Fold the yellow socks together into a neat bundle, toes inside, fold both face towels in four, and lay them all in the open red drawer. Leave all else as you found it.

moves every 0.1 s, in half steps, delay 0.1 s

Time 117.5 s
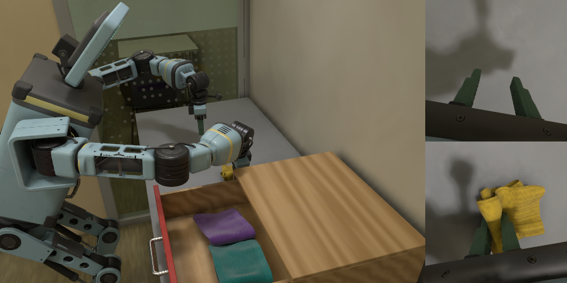C530 R514692525493597524474475593015e467630453 L480671579500600500510500401046e421612629

R500508497497500500493
hold
hold
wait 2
R497490493497500500500
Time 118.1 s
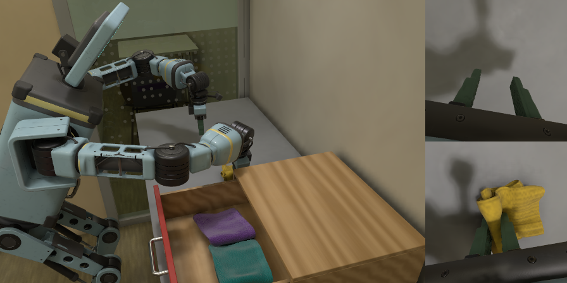C530 R514692525493597524474475593014e467630454 L480671579500600500510500401046e421612629

R493470490494500498500
R486440485492500497500
R482416484490500497500
R477404481487500498500e496442482
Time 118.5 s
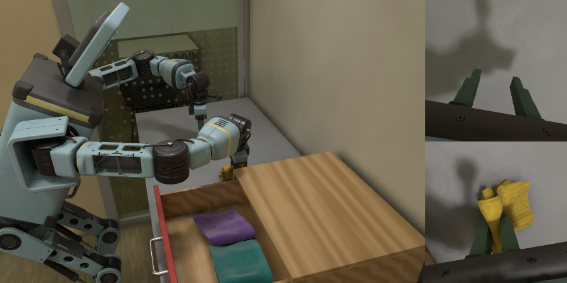C530 R511680522495598518474481595014e467623450 L480671579500600500510500401046e421612629

R470406476487500498500e492436477
R456416468490500497500
R442432461491500499500
R429448451493500500500
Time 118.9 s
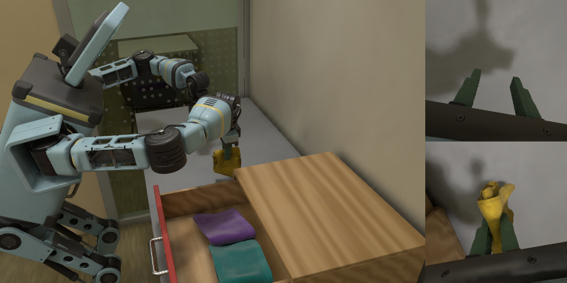C530 R502662515498599510473490596014e465611442 L480671579500600500510500401046e421612629

R420456447493500500500
R417458445493500500500e471470434
R415456443493502500500
R415458443494502501500
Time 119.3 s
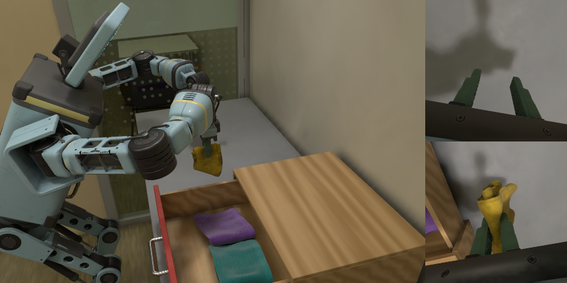C530 R484652503500600505474495596014e458606427 L480672579500600500510500401046e421612629

R417458445494500501500
R420460447493500500500
R426464452493500500500
R445472463e473484468
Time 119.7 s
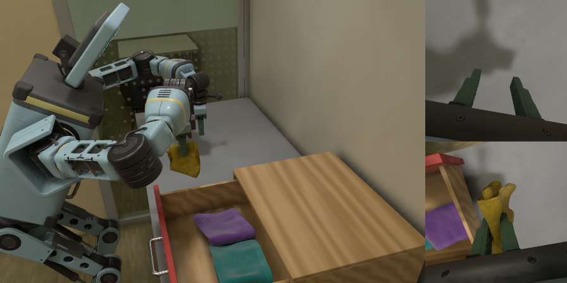C530 R467644491501600501474499597014e451603416 L480671579500600500510500401046e421612629

R465482477496500502500
R483492490
hold
hold
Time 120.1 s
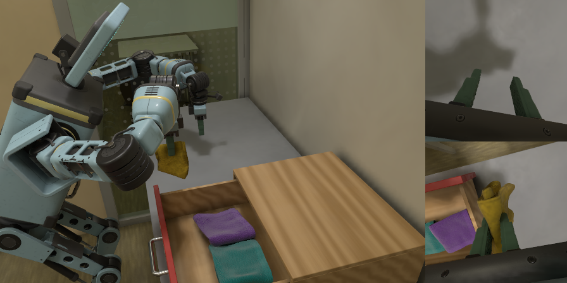C530 R462641488500600499474501597014e449601413 L480671579500600500510500401046e421612629

hold
hold
hold
hold
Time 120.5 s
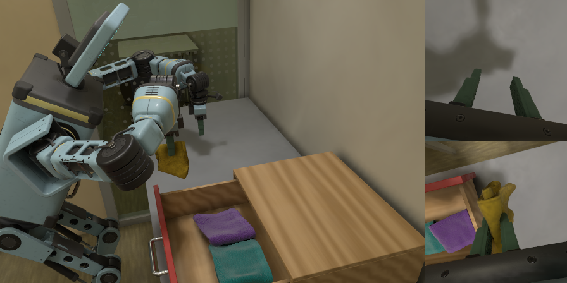C530 R462641488500600499474501597014e449601414 L480671579500600500510500401046e421612629

hold
hold
hold
hold
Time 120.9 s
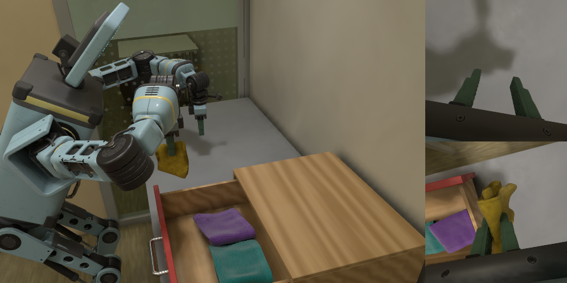C530 R462641488500600499474500597014e449601414 L480671579500600500510500401046e421612629

hold
R501500496
R505500484
R509502467
R515504442
R521506419
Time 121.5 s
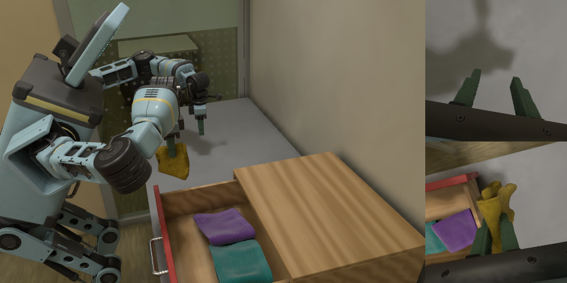C530 R463642483500600500474500597014e445604408 L480671579500600500510500401046e421612629

R523514413500502500500
R523524418
R520538428500500500500
R517550439
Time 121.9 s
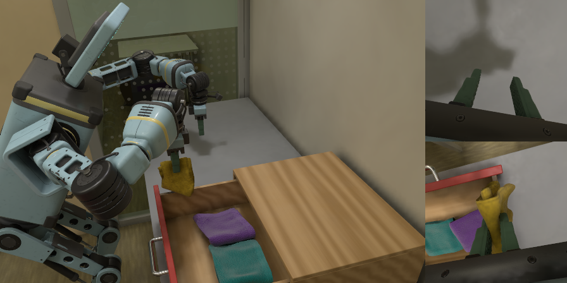C530 R468646465500600500475500597014e435611396 L480671579500600500510500401046e421612629

R514558446503500500500
R512562449
R511562451504500501500
R511560454508500503500
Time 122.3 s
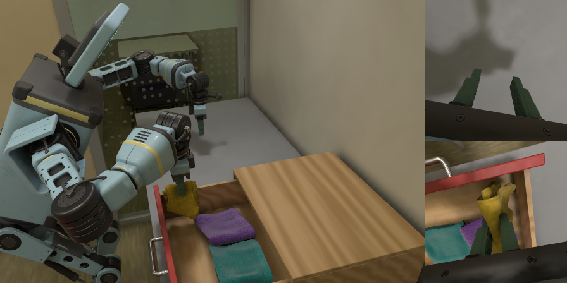C530 R471659453499600502475498597014e426618389 L480671579500600500510500401046e421612629

R515554449511500505500
R515546442514500505500
R515540439514500505500
R516536437514502505500
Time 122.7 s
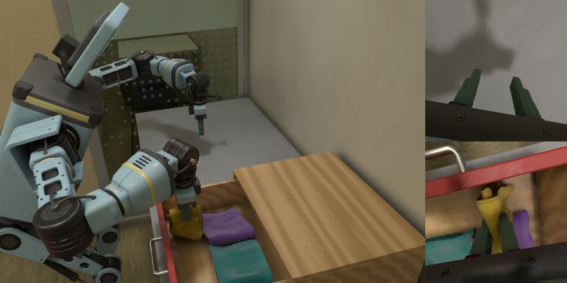C530 R474670441495599512475488596014e417622385 L480671579500600500510500401046e421612629

R516532440512502504500
R514530446509500504500
R512526452508500503500
R512526457505500504500
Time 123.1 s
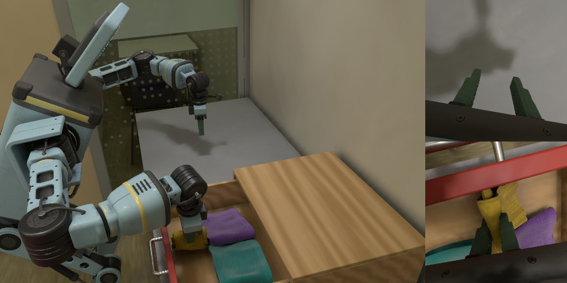C530 R477676430492598519476479595014e413623383 L480671579500600500510500401046e421612629

R511524458503500502500
R511522461504500501500
R508516471
R504510481502500501500
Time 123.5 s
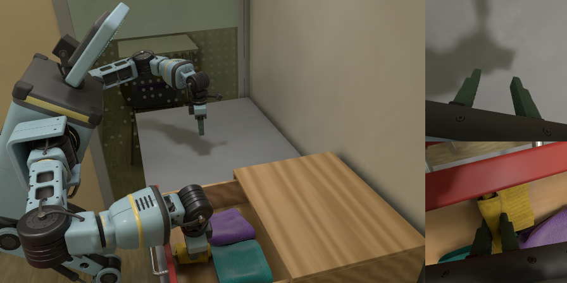C530 R480682419490597523476475594014e412624383 L480671579500600500510500401046e421612629

R501504491
hold
hold
hold
hold
